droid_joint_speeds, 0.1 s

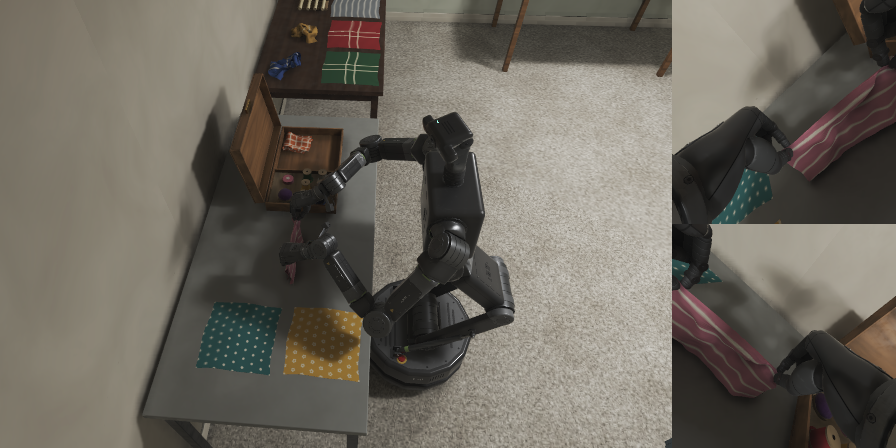R joints 57 34 -63 109 22 -73 57, 547 -86 915, 25 5 -97, 95 17 26, 0, tips 16 39 125, 17 53 126, 6 45 63, -10 43 56, -22 42 51. L joints 39 24 -34 109 19 -79 29, 551 121 917, 22 -4 -97, -95 20 -23, 0, tips 15 -41 123, 16 -55 124, 7 -45 63, -10 -43 56, -22 -42 51. Torso joints 291. Base. Camera 286 1060 2336, 6 -62 -78, -100 -7 -2

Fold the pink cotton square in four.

[-0.23, 0.07, -0.05, 0.20, -0.37, 0.06, 0.19, 1.00, 0.000, 0.000, 0.000, 0.000, 0.000, 0.000, 0.000, 0.000, 0.000, 0.000, 0.000, 0.000, 0.000, 0.000, 0.000, -0.31, 0.06, 0.00, 0.18, -0.20, 0.25, 0.11, 1.00, 0.000, 0.000, 0.000, 0.000, 0.000, 0.000, 0.000, 0.000, 0.000, 0.000, 0.000, 0.000, 0.000, 0.000, 0.000, 0.000, 0.000, 0.000, 0.00]
